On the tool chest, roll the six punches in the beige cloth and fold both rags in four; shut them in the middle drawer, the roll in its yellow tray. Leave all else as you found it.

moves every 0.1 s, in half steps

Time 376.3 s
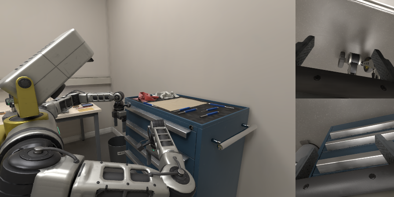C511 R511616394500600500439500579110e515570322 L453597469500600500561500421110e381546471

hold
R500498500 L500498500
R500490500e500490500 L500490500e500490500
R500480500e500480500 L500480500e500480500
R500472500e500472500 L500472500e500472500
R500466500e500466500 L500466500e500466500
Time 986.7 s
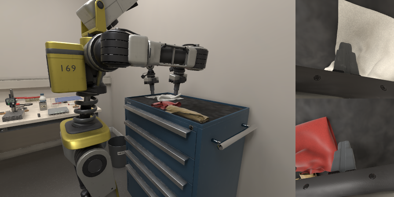C511 R544539475495598521580492559000e545490390 L508548524511599495580494560000e434474520

R466524556 L453516552494496494500
R466526556500500503500 L456514549497496494500
R467526557 L474510530
R467526557 L490504510
R468526556 L500500500500500500500
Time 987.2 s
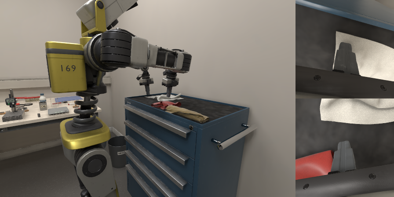C511 R534546490493598521580493559000e534493405 L500550532514599493578493562000e424477523

R470526551500500500500 L500502500
R477530536 L500514500
R489534517 L500524500
R499526504 L501520499
R499514501 L503512500
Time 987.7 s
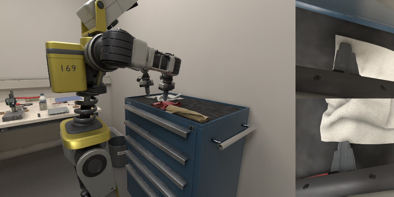C511 R530554497493598521580493559000e525496414 L501554532514599493578493562000e425479523

R500506500 L500508500
R500506500 L499506501
hold
hold
hold
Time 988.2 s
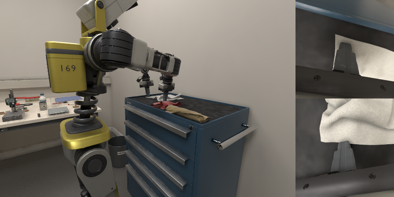C511 R530555497493597521580493559000e525497414 L501555532514599493578493562000e425479523

R494502494 L487506496
R490502487 L474506492
R487502485 L467504491
R484502485 L467504491
R484502485 L467506491
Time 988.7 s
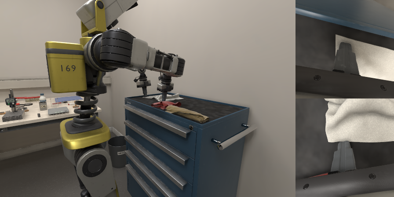C511 R527555494493597521580492559000e529497410 L494555531514599494578493562000e419479523

R483502483 L469504489
R478502482 L467504485
R474502481 L464504479
R473502479 L464504477e466494498
R473502479 L464504477
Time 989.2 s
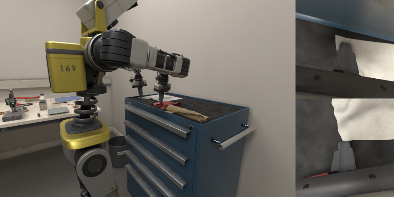C511 R521555489494597522580492559000e533497406 L486555526514599494578493562000e410479523

R471502478 L464504477
R471502478 L464504477
R470502479 L463504475
R473502479 L464504477
R471502478 L464504477
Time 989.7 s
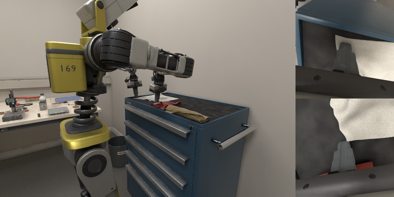C511 R514555483493597522580492559000e536498402 L477555520515599494578492562000e401480522

R474502481 L466504478
R483502489 L477504486
R493502496 L491504494
hold
hold
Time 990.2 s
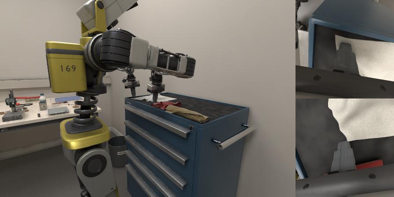C511 R511555481493597521580493559000e537498400 L473555518514599494578493562000e396481521

R501492499499498501534 L499494501499500501534
R504484499 L501486504
R507476498500500500500 L506478506
R511476500 L511476508
R521472512499500501500 L527476524497500500500
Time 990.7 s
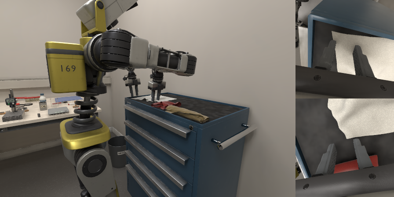C511 R513550480493598521580493560034e538496400 L475550519514599493578494562034e397480521

R533472526497500503500 L545478540496502501500
R539470532496498504500 L553478549494502503500e564478509
R539470532496498504500 L555478550494502503500
R537470530497500506500 L555476550494500503500
R534472531497500506500 L552480544494500503500
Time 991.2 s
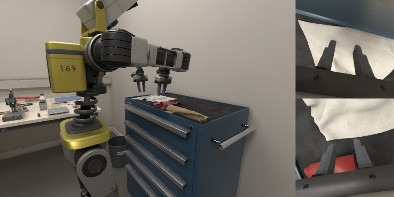C511 R523542489488598517580499560034e534491406 L489544532511599487579499561034e413476523

R523482519 L532488528
L510496510
hold
hold
hold
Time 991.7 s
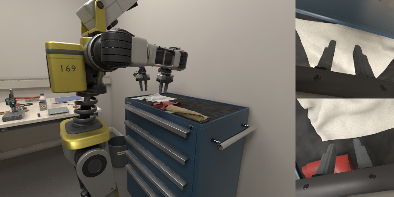C511 R525540490487598517580500561034e531490409 L492543535511599486579500561034e418476523

L500500500
R503508506500498500500 L500506500
R505524515500496500500 L504520501500496500500
R506538523500494500500 L506532503500494500500
R506542525500494500500 L506534503499494501500
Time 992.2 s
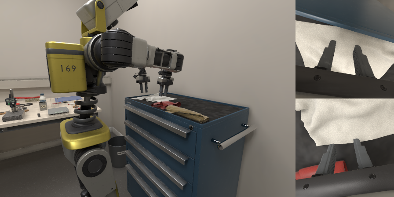C511 R526546494486598516578500563034e528492412 L493547535511599487577500563034e419477523

R508540527501494499500 L507532501500494500500
R506540525501494499500 L506532500500494500500
R505532518499494499500 L504526501500494500500
R502520510 L501518501
R500512503 L500510500
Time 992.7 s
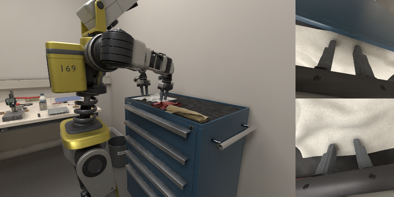C511 R527554498486598515575500566034e516495420 L494554535511599487574501567034e421480523

R503508500 L500508500
R503506500 L500508500
hold
R500506500
hold
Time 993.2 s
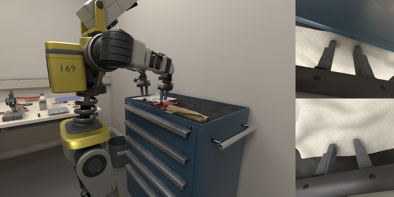C511 R527554498486598515575500566034e516495421 L494555535511599487574500567034e421480523

hold
R500506500500502500497 L500506500500500500497
hold
R500506500500500500497 L500506500499500501497
hold
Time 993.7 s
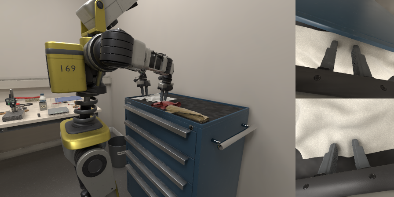C511 R527554498487598516575500566028e517495420 L494555535511599487574500567028e421480523

R501506501500500500497 L500506500500502500497
hold
R501506501500500500497 L499506499499500501497
hold
R501506501500500500497 L499506501499500501497
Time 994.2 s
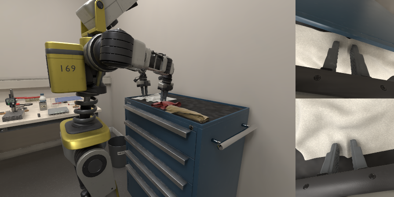C511 R527554498487598516575500566020e517495420 L494555535512598487575500567019e421480523

hold
R500506500500500500497 L500506500500500500497
hold
R500506500500500500497 L497506500499500501497
hold
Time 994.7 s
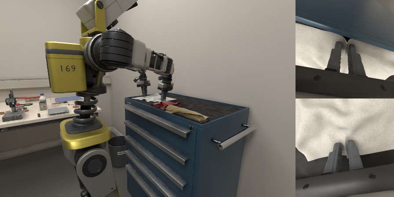C511 R527554498487598516575499566014e517495420 L494555535512598487575500567014e421480523

R501506501499500501497 L499506501499500501497
hold
R500506500500500500497 L500506500500500500497
hold
R501506499500502500497 L499506499499500501497
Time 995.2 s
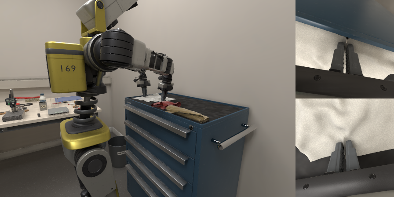C511 R527554498486598516575500566003e517495420 L494555535512598487574500567002e421480523

hold
R500506500
hold
hold
L497506500501500501508
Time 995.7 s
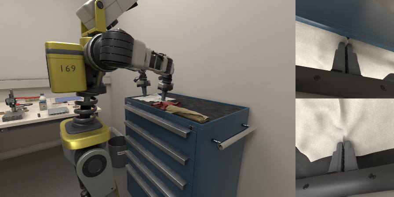C511 R527554498486598516575500566003e517495420 L494555535512598487574500567002e421480523

hold
hold
hold
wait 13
R500500497 L499500499499500501507
R500494494 L499494499
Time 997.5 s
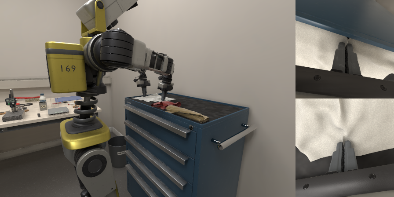C511 R527554498486598516575500566003e518495420 L494554535511598487574500567002e421480523

R500488494 L499488499
R500484494 L499484499e499484499
R498476493501500499500 L500478497501502499500e493486499
R498470493503502497500 L500470497503502497500e492488500
R498468493503504497500 L500468497503502497500
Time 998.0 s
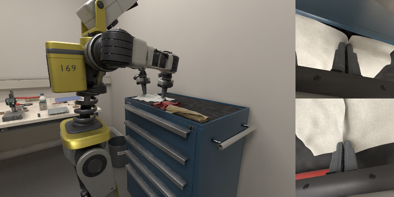C511 R527548496488598517576498565003e523493416 L494548534512599488575499566002e419477523

R498466493503504497500 L500466497501502496500
R500468492503502497500 L499466499503502497500
R498468490503502497500 L500466497503502497500
R498466490503504497500 L500468497503500497500
R500466492503504497500 L497466497503500497500
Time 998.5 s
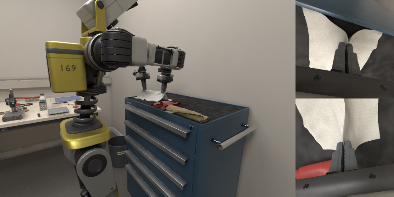C511 R527539494492598520578494562003e529489411 L493539534515598490576494565002e416474523

R497462494501504496500 L499462499501502496500
R496458493501504496500 L501458499501504496500
R494456494501504496500 L499456499501504496500
R496454493501504496500 L499454499503502494500
R496454493501504496500 L499454499501502496500
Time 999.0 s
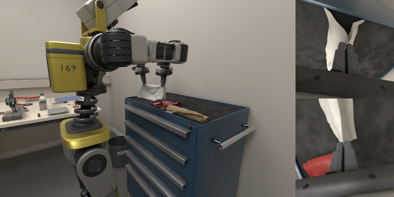C511 R525527492496597522580489559003e531483409 L493527533520598492577490563002e412472522

R496454493503504497500 L501454499501502496500
R496454493501504496500 L501456499503502497500e496484496
R496458493501504496500 L500458500503502497500e496484496
R496474496 L499474499501502499500e497490497
R500492500 Le496496499
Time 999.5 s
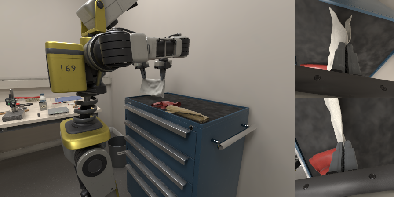C511 R524518491500597524581486557003e532477407 L493518533522597493578487562002e411468521

L500500500
hold
hold
hold
R500500500
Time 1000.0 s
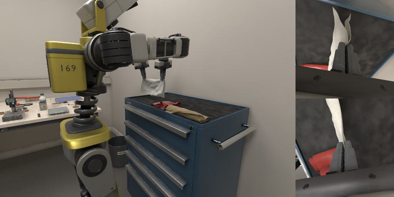C511 R525518491500597523581486557003e532477407 L493518533522597493578487562002e411468521

hold
hold
hold
hold
hold
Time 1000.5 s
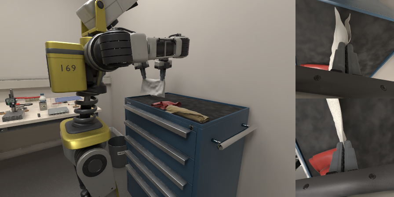C511 R525518491500597523581486557003e532477407 L493518533522597493578487562002e411468521

hold
hold
hold
hold
hold
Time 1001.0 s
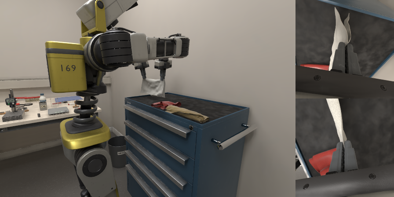C511 R525518491500597523581486557003e532477407 L493518533522597493578487562002e411468521

hold
hold
hold
hold
hold
R506506500500502500500 L507506501500502500500
